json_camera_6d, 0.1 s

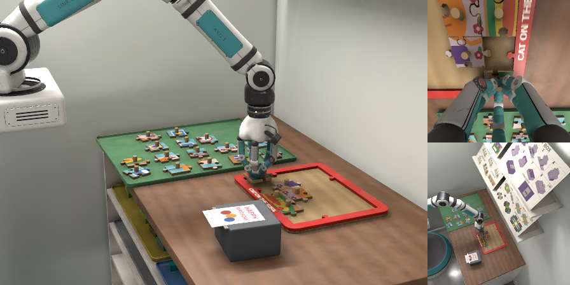R 114 71 1616, 0 94 34, -84 -18 51, 6, tips 0 -10 147, 10 -3 146, 7 10 147, -7 9 147, -10 -3 146. Base. Camera 1423, 0 -94 -34
{"arm": {"position": [0.114, 0.071, 1.616], "rotation": [-0.545, 0.289, -0.787, -0.838, -0.183, 0.514], "gripper": 0.006, "thumb": [0.000, -0.010, 0.147], "index": [0.010, -0.003, 0.146], "middle": [0.007, 0.010, 0.147], "ring": [-0.007, 0.009, 0.147], "little": [-0.010, -0.003, 0.146]}, "base": [0.000, 0.000, 0.000]}

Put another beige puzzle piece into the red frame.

{"arm": {"position": [0.116, 0.076, 1.617], "rotation": [-0.546, 0.289, -0.786, -0.838, -0.184, 0.514], "gripper": 0.008, "thumb": [0.000, 0.008, 0.135], "index": [-0.013, 0.005, 0.129], "middle": [-0.009, -0.012, 0.129], "ring": [0.008, -0.011, 0.129], "little": [0.013, 0.005, 0.129]}, "base": [0.000, 0.000, 0.000]}
